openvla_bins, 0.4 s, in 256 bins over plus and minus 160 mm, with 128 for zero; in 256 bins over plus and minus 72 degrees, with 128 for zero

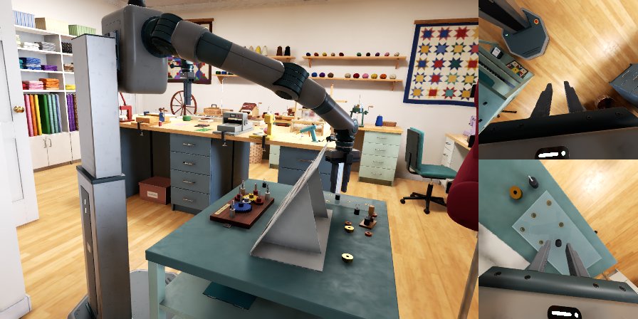R 406 122 1221, -4 97 24, 96 -3 28, 40. L -293 -320 1686, -4 97 24, -46 -23 85, 31. Base. Camera 442, 4 -97 -24

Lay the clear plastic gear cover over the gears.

127 134 130 128 128 128 79 128 128 128 128 128 128 61 128 128 128
